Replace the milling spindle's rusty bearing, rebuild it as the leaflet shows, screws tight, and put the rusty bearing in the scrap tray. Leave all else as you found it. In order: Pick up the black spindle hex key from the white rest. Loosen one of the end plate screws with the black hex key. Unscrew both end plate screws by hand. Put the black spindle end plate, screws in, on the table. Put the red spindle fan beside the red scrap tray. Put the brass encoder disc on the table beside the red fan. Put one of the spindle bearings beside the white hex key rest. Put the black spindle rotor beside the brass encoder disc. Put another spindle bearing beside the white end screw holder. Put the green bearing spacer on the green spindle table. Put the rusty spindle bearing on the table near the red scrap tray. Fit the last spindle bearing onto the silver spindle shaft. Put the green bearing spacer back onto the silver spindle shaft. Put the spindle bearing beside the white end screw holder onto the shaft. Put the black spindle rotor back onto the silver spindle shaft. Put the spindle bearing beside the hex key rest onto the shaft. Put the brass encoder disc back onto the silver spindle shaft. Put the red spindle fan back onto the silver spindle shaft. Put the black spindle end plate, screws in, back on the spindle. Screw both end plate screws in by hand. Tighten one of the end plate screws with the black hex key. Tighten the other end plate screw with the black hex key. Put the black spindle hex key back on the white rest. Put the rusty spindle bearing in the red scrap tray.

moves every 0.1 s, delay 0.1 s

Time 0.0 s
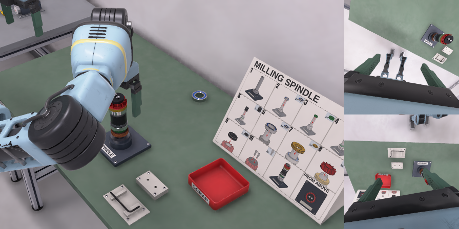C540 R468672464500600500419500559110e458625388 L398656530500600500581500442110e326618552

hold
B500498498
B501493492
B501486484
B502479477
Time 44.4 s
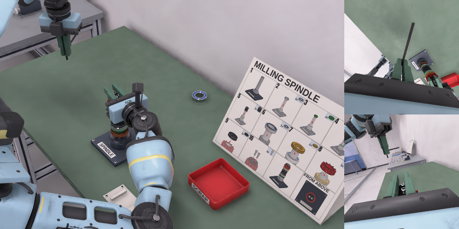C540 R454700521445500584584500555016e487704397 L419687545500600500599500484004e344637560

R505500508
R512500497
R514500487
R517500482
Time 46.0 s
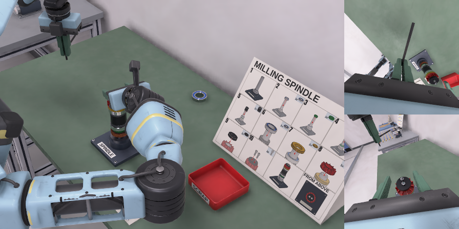C540 R460696514456543579588502548059e495667394 L419687545500600500599500484004e344637560

R500497501485503492500
R500497500485503492500
R500497500485503492500
R500497500485503492500
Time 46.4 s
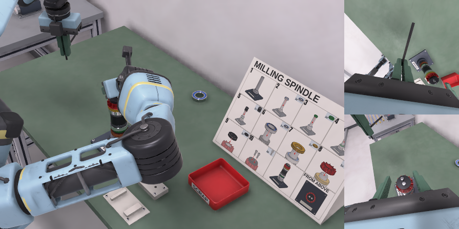C540 R459695514465563569590501544059e492647400 L419687545500600500599500484004e344637560

R501497500486502492500
R500500500491501495500
R500502501
R500502501
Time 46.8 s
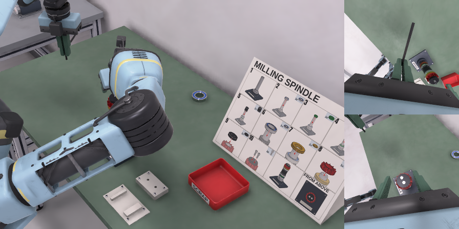C540 R459695514473577558591500542059e487636407 L419687545500600500599500484004e344637560

hold
hold
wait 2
R499513500
R498524501
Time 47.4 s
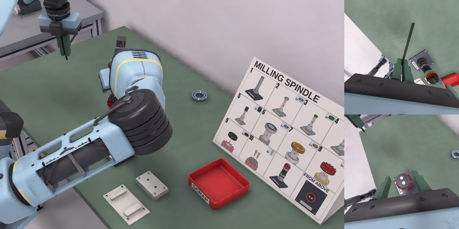C540 R459695515473577558591500542059e486636408 L419687545500600500599500484004e344637560

R498521501
R499509500
R500503499
hold
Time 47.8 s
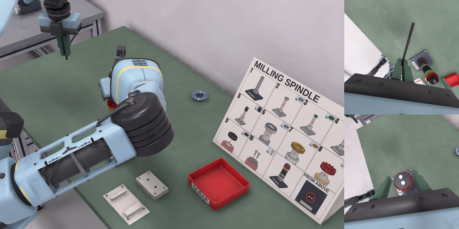C540 R459702515473577558591500542059e487639409 L419687545500600500599500484004e344637560

hold
R500500501500500500460
R500500500500500500460
R499500500500500500460
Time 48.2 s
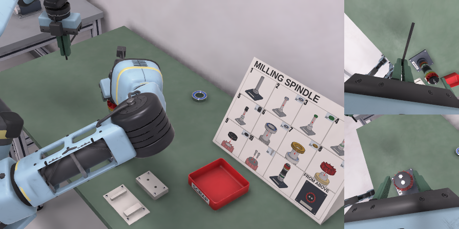C540 R459703515473577558591500542054e487639409 L419687545500600500599500484004e344637560

R500500500500500500460
R500500500500500500490
R500500500500500500490
R500500500500500500490
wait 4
R500495500
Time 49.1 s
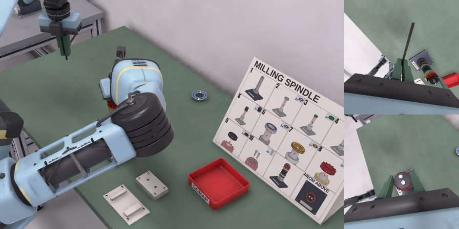C540 R459703515473577558591500542043e487639409 L419687545500600500599500484004e344637560

R500491500
R500492500
hold
hold
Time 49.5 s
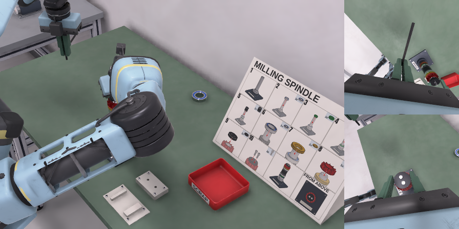C540 R459700515473577558591500542043e487638409 L419687545500600500599500484004e344637560

hold
R507494489
R515489476
R522492467e508500463
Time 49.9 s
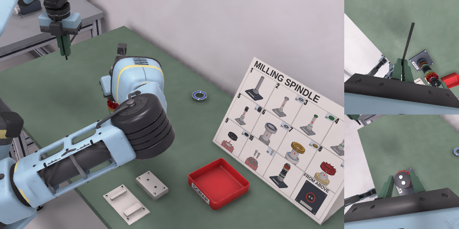C540 R461698512473577558591500542043e487638407 L419687545500600500599500484004e344637560

R524502462e508505460
R525513462
R524521463
R523525464
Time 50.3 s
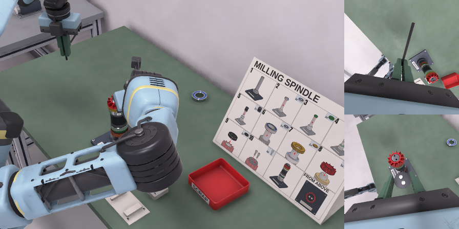C540 R472701496473577559591500541043e491640390 L419687545500600500599500484004e344637560

R523526464
R523527464
R524527465e499518467
R523527465500500500500e497516468
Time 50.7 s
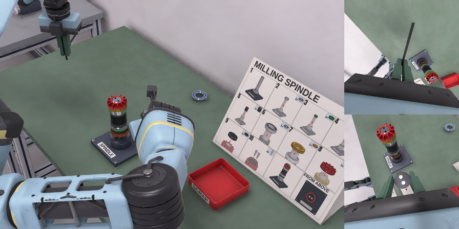C540 R482712480473577558591500542043e493650375 L419687545500600500599500484004e344637560

R523526465
R523526465
R524527465
R523527466
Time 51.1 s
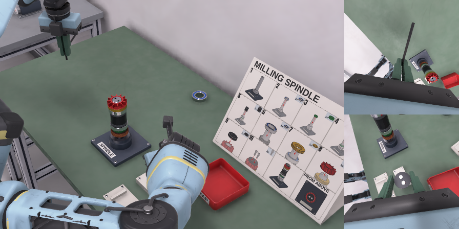C540 R492724465473577558591500542043e492658361 L419687545500600500599500484004e344637560

R520530470
R513537480e498513494
R507541490e502513505
R503534497e503512508
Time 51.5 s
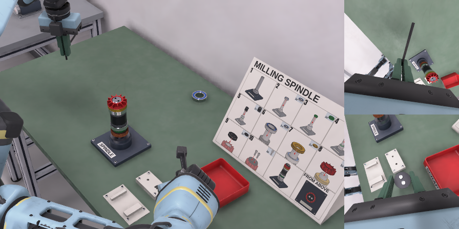C540 R500739454473577558591500542043e490665354 L419686544500600500599500484004e344637560

R501524499e502510505
R500514500e502506505
R499511500
R500505500
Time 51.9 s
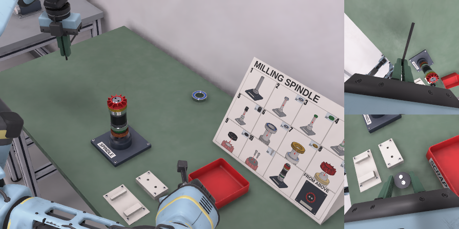C540 R500749453473577558591500542043e491670357 L419687545500600500599500484004e344637560

hold
hold
R500501500500500500517
hold
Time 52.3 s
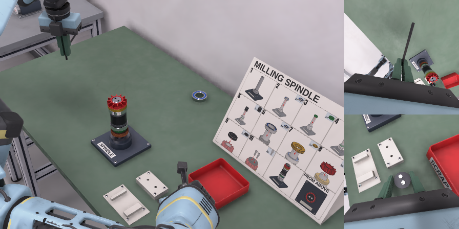C540 R500750453473577558591500542043e491670357 L419687545500600500599500484004e344637560

hold
R500500500
R500496500
R500477500
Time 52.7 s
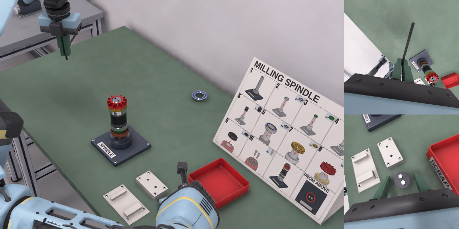C540 R500750453473577558591500542060e491670357 L419687545500600500599500484004e344637560

R498458502500500500514
R489458514
R480468527e505483514
R476473533e507482522
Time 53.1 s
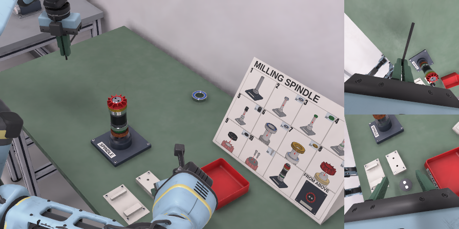C540 R497735457474577558591500541074e490665355 L419687544500600500599500484004e344637560

R476474533e506483522
R476473533e505483524
R476474533e504480526
R476474533
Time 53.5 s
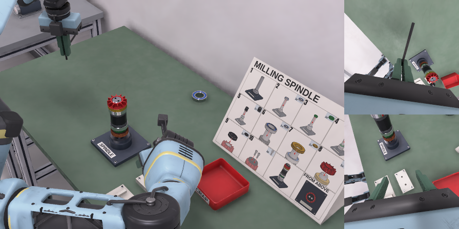C540 R486723472473577558591500542074e493657365 L419686545500600500599500484004e344637560

R476474533
R477472534
R476474533
R476473533
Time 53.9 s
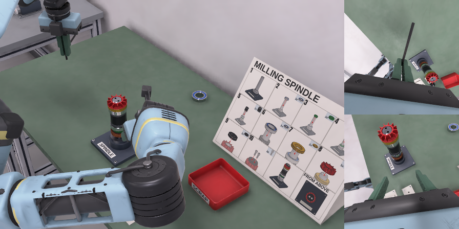C540 R476711486473577558591500542074e493649378 L419687545500600500599500484004e344638560

R477475533e494477533
R477483534
R479492537
R480505539
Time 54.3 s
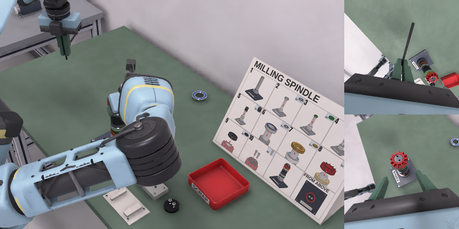C540 R465702501473577558591500542074e491640393 L419687545500600500599500484004e344637560

R483512538
R489511526
R495506511
R499502502
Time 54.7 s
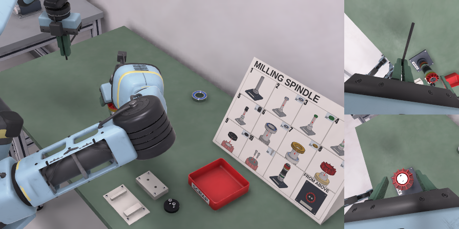C540 R459706515473577558591500542074e488640409 L419687545500600500599500484004e344637560

hold
hold
R500500501500500500460
R500500500500500500460
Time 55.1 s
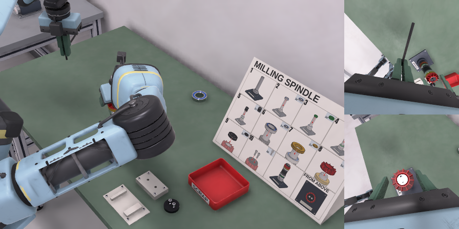C540 R459707515473576558591500542073e488641410 L419687545500600500599500484004e344637560

R500500500500500500460
R500500499500500500460
R500500499500500500490
R500500499500500500490
R500500499500500500490
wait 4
R500491499
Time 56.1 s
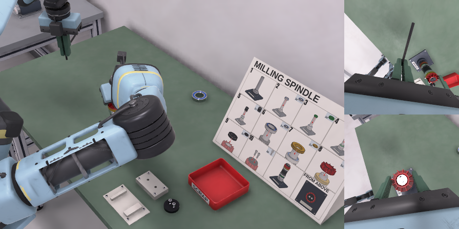C540 R459706515473576559591500542055e488641410 L419687545500600500599500484004e344637560

R501481498
R511479492
R524486484
R533495478e508506474
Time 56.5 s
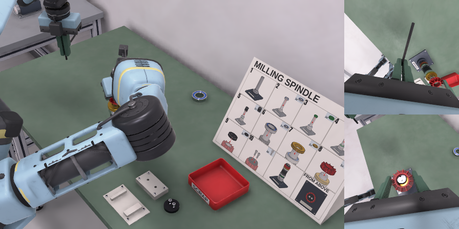C540 R462700513473576559591500541055e488639407 L419687545500600500599500484004e344637560

R537505475e509512473
R535516476
R533526477
R532531478
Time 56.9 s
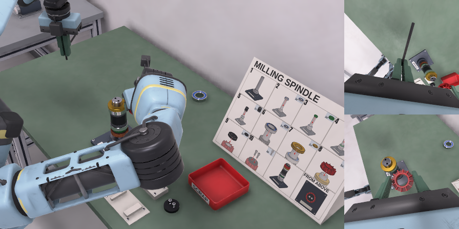C540 R477704502473576559591500542055e492645395 L419687545500600500599500484004e344637560

R532532479
R531532479
R532532479
R532532479e502519488
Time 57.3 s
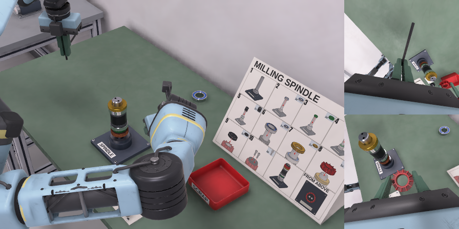C540 R491718493473576559591500542055e495656387 L419687545500600500599500484004e344637560

R531533479
R526536483
R520539487
R511543493
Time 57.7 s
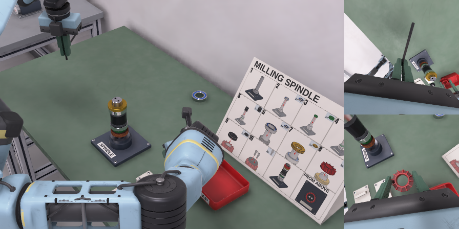C540 R504733485473576558591500542055e496665383 L419687545500600500599500484004e344637560

R504543497
R501532500
R501517500
R500506500
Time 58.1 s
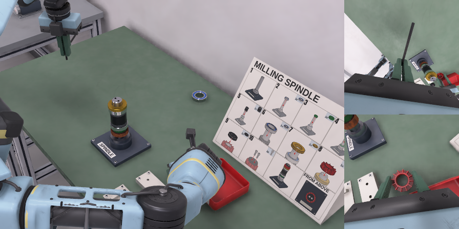C540 R506749484473576559591500542055e495675385 L419687545500600500599500484004e344637560

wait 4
R499502500
R500503500
R500504500
hold
hold
R500504500500500500519
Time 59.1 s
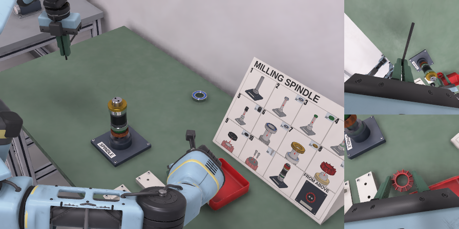C540 R506750484473576559591500541055e495676385 L419687545500600500599500484004e344637560

hold
hold
hold
R499493499
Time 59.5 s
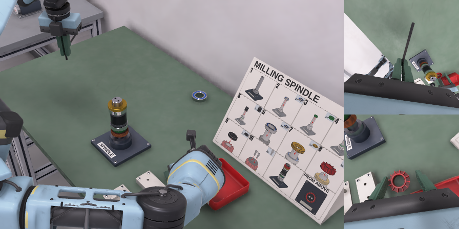C540 R506750484473576559591501541074e495677385 L419687545500600500599500484004e344637560

R499474499
R493460504e502474495
R479462509500500499497e501471498
R469468513500500500497e500474501
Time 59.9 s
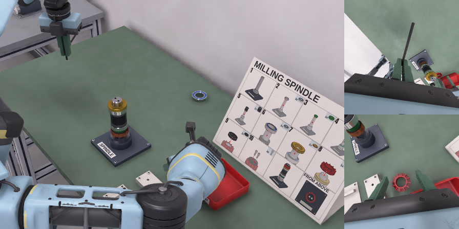C540 R505740484473576559591500541074e496671383 L419687545500600500599500484004e344637560

R466469514
R466469513
R467468514
R466469514
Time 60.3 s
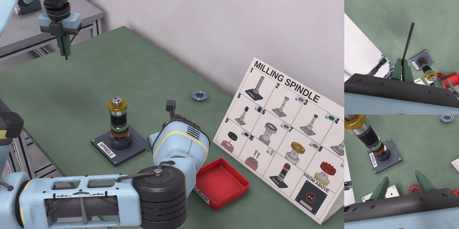C540 R491726490473576559591500541071e495659384 L419687545500600500599500484004e344637560

R466469514
R467469514
R467469514
R468475517e492475520
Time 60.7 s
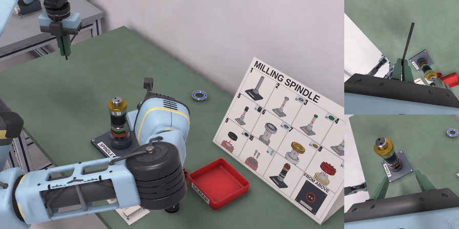C540 R476712496473576559591500541071e494649389 L419687545500600500599500484004e344637560

R472484523e491478527
R476497529e491488536
R480509536500500500500e492499540
R485513532
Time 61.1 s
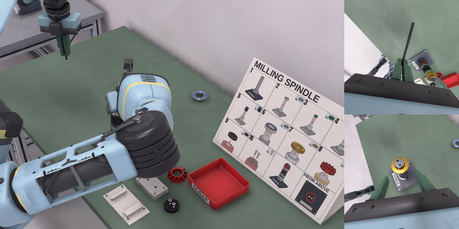C540 R463705506473576559591500542071e490640400 L419687545500600500599500484004e344637560

R492508519
R498503506
hold
R500500500
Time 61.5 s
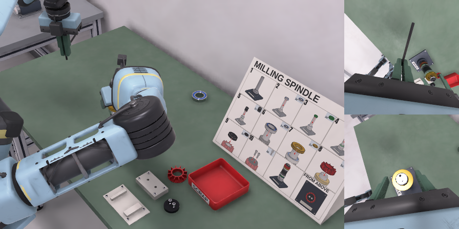C540 R459709515473576559591500542071e488641410 L419687545500600500599500484004e344637560

hold
R500500501500500500460
R500500500500500500460
R500500499500500500460
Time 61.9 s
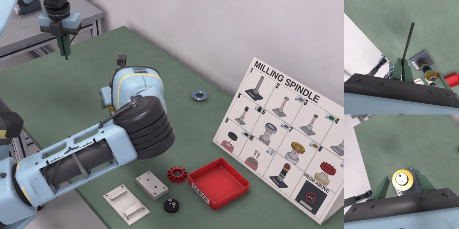C540 R459709515473576559591500542063e488641410 L419687545500600500599500484004e344637560

R500500499500500500490
R500500499500500500490
R500500500500500500490
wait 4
R500490499
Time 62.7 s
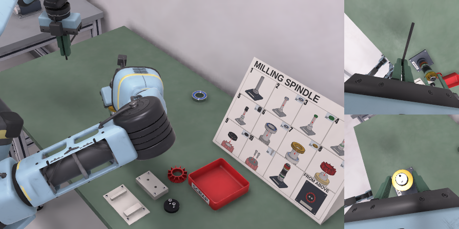C540 R459709515473576559591500541055e488642410 L419687545500600500599500484004e344637560

R501480499
R507475495
R516477490
R530486483
